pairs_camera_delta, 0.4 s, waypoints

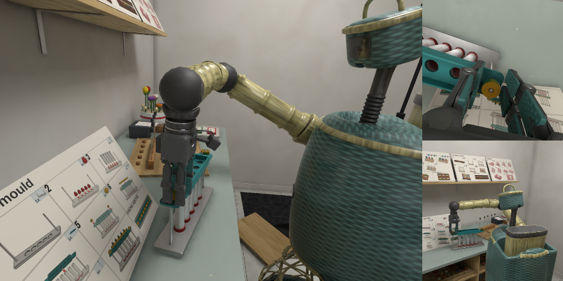R -77 116 522, -9 94 34, -21 32 -92, 36. Base. Camera 474, 8 -93 -35

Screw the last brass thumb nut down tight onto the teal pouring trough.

position x=+0 y=+1 z=-1 rotation rx=-0.3 ry=+2.1 rz=+0.7 | base forward=+0 left=+0 turn_left=+0.0
